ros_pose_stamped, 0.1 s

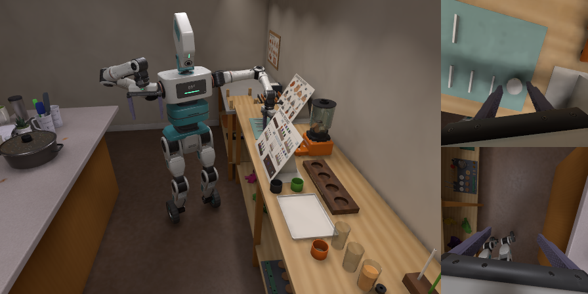R 430 -360 361, 0 0 -100, -42 -91 0, 128. L 379 448 46, 0 0 -100, 100 -5 0, 66. Base. Camera 1722 -625 932, -76 40 -51, 47 88 -2
right_pose: {position: {x: 0.4301, y: -0.3598, z: 0.3614}, orientation: {x: 0.977, y: -0.215, z: 0.001, w: 0.002}}
right_gripper: {position: 0.1280}
left_pose: {position: {x: 0.3785, y: 0.4477, z: 0.0456}, orientation: {x: -0.723, y: -0.691, z: 0.001, w: 0.001}}
left_gripper: {position: 0.0659}
base: {forward: 0.0000, left: 0.0000, turn_left: 0.000}

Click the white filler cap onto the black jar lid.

right_pose: {position: {x: 0.4299, y: -0.3598, z: 0.3614}, orientation: {x: 0.977, y: -0.215, z: 0.000, w: 0.002}}
left_pose: {position: {x: 0.3785, y: 0.4477, z: 0.0376}, orientation: {x: -0.723, y: -0.691, z: 0.001, w: 0.001}}
left_gripper: {position: 0.0259}
